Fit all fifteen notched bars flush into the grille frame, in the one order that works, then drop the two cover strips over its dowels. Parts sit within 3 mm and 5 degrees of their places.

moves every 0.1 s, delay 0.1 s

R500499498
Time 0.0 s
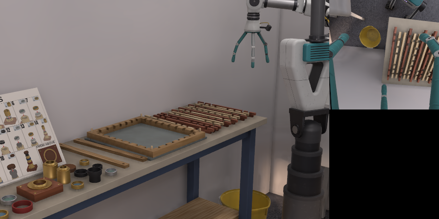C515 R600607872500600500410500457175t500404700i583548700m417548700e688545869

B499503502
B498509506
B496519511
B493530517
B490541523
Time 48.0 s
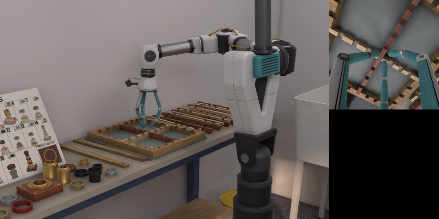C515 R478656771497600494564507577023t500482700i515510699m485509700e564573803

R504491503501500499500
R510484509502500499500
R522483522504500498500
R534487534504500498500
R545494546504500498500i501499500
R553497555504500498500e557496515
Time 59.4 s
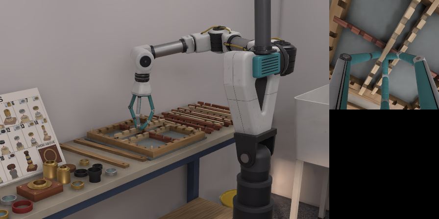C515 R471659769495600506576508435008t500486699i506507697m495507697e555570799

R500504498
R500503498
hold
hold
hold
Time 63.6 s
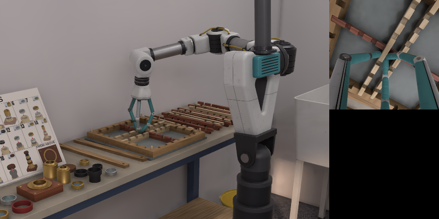C515 R471661769495599510576510435010t500485700i506507697m494507697e554571798

Rt500498500i503501500m498501500
Rt500498500i503501500m497501500
Ri503501500
hold
R501496498i503501501
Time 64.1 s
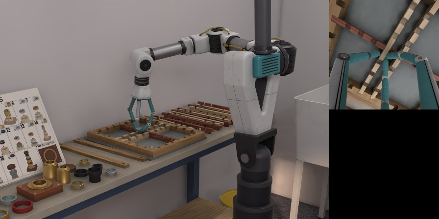C515 R471661769495599510576510435015t500482700i508508697m491509697e554571798

R501493499500500499500
R500486499498500499500i503501501
R500480500497499498500m499500500
R504474505495497497500i503500501m496500501e507490503
R510473511495493497500i503500502m495500502
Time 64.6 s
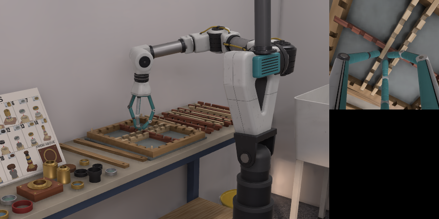C515 R471656769496600507576507436018t500482700i512509698m490509698e554569798

R522479524495485496500i503500502m495500502
R533488536495477496500i502500501
R545495549496469497500
R553498557498464498500
R558499562499460499500i501500500
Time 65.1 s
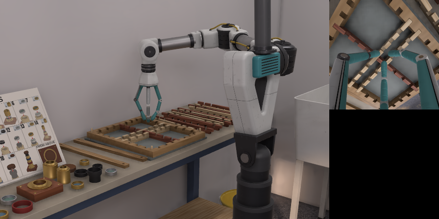C515 R484651783500600500592500461022t500482700i515509700m485509700e570568805

R560498563500459500500
R560498564500458500500
R561498564500458499500e565501508
R561499564500458499500
R561499564501458499500
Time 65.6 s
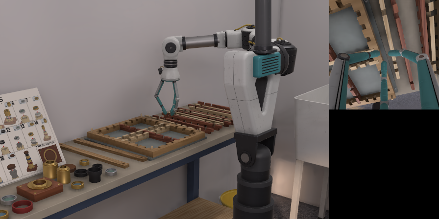C515 R507651809500600500599500515023t500482700i516509700m485509700e596569810

R560499564501458500500
R560500563501458500500
R556505560500461499500
R550512553500465499500
R539518541501473499500
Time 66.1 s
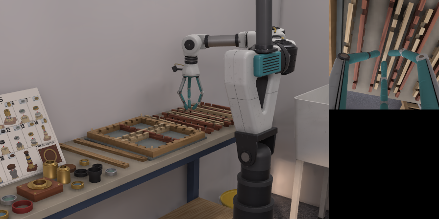C515 R531653835500600499574500567023t500482700i516509700m485509700e615572809

R527519528501480500500
R516514515
hold
hold
hold
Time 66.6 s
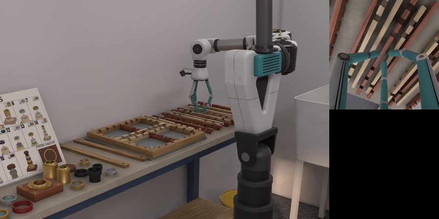C515 R537658841500600500565500576023t500482700i516509700m485509700e619574809

hold
R500504498e500509501
R500510498
R500513499
R500512499
R500510499
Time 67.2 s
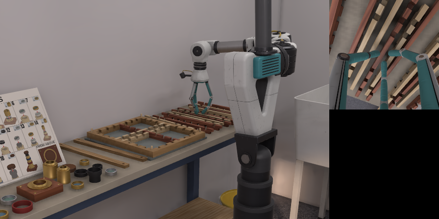C515 R537661841500600500565500576023t500482700i516509700m485509700e619576809

R500509498
hold
R500503499
hold
hold
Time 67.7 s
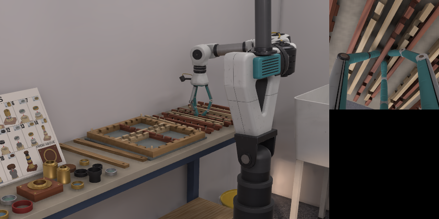C515 R537664841500600500565500576023t500482699i516509700m485509700e619577809

Rt500503500i497498500m503499500
Rt500505500i495497500m504498500
Rt500505500m505497500
Rt500500499i499499500m504497500
Rm505497500
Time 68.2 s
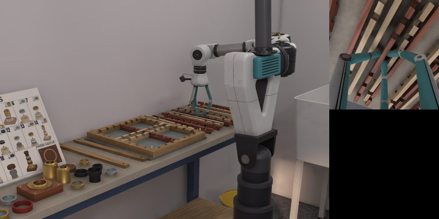C515 R537664841500600500565500576016t500484700i512507700m489507700e619577809

Rt500500499m505496499
Rt500499500m505496499
Rt500501500i497498499m502498499
Rt500506498i491496497m506495497
Rt500512496i487493495m510493495
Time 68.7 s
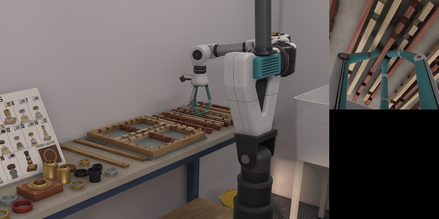C515 R537664841500600500565500576011t500483699i509505699m494505699e619577809

Rt500512496i489493495m511492495
R500496498t500512497i493493497
R500492498i494493497m509491496
R500485498t500511497i495492497
R500479498m508490496
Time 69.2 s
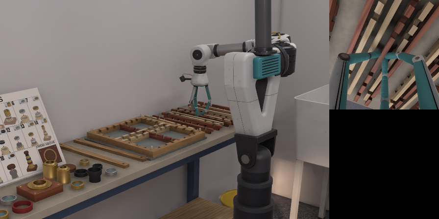C515 R537663841500600500565500576007t500484699i506505698m496505699e619577809

R500473499
R500470498
R500470499i495492497m506489496
R500473498
R500482498
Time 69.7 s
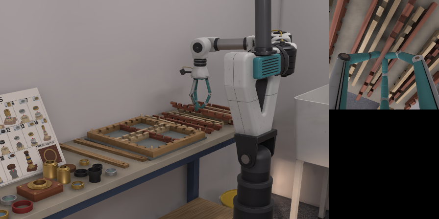C515 R537653841500600500565500576007t500484699i506504698m496504699e620574809

hold
hold
R500497499i496491497m505489496
hold
hold
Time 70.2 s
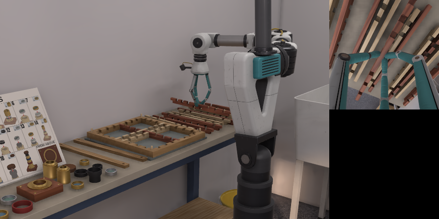C515 R537651841500600500565500576007t500484699i506503698m496504699e620574809

hold
R495493493499500500500t500512496i497492498m504490497
R490487486498500500500
R478485473497500500500
R467487460496500500500e479495503
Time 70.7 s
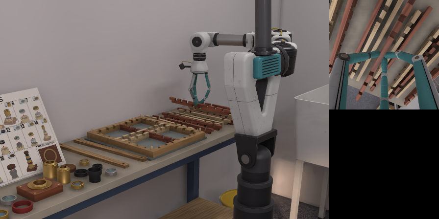C515 R534648838500600499565501576007t500483699i506503698m496503699e618573809

R456492447496500500500e470494504
R448495437496501500500
R444497431
R441498428
R441499427499501501500
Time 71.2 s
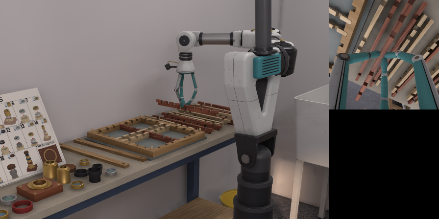C515 R515646815500600494566504575007t500483699i506503698m496503699e603571811

R441499427
R442499427e439497494
R442499428500501500500t500513495i498492498
R442498428
R442499428500502500500
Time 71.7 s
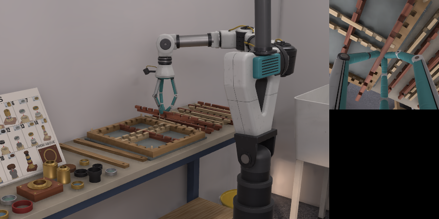C515 R492647787500600494566504575007t500483699i507503698m496503699e579570808

R446505432
R452512439
R463518453
R474519467
R486515481
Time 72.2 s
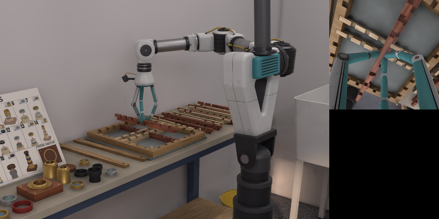C515 R474651766500600494567504574007t500483699i507503698m496503699e557573800

hold
hold
hold
hold
R500503500502501500500
R500506500503502499500
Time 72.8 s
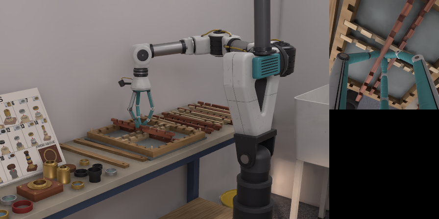C515 R472654764500600495568504574007t500483699i507503698m496503699e555574799

R500510500
R499511499
R500511499
R500510498
R500508498
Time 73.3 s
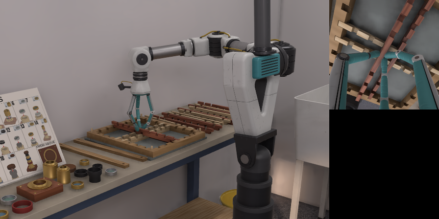C515 R472659764500600497569502573007t500483699i507503698m496503699e554575799

R500507498
R500505499
R500504499
hold
hold
